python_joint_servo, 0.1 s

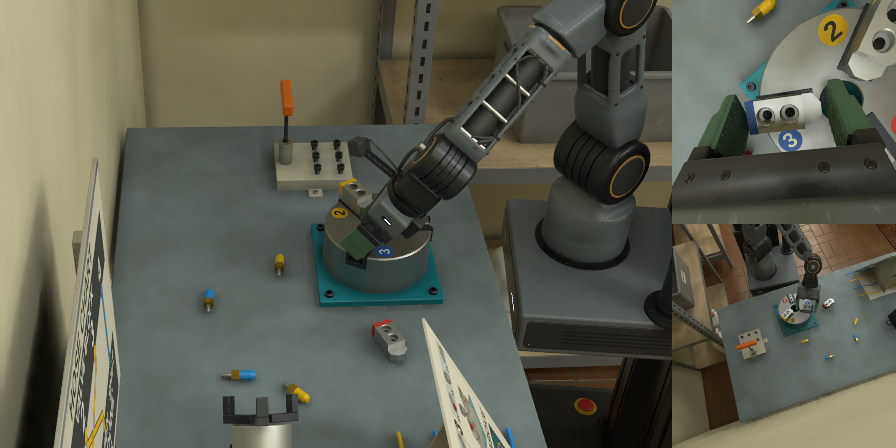R joints -38 5 125 -48 42 95, 430 171 110, 53 -22 -82, -38 -92 0, 74. Torso joints 442. Base. Camera 469 1470 1162, 0 -78 -63, -100 -4 5
arm.servo_j([-0.664, 0.090, 2.184, -0.840, 0.730, 1.663])
arm.gripper.move(0.074)
torso.move(0.442)
base.move(0.000, 0.000, 0.000)

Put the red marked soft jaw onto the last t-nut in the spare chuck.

arm.servo_j([-0.663, 0.043, 2.145, -0.740, 0.777, 1.492])
arm.gripper.move(0.084)
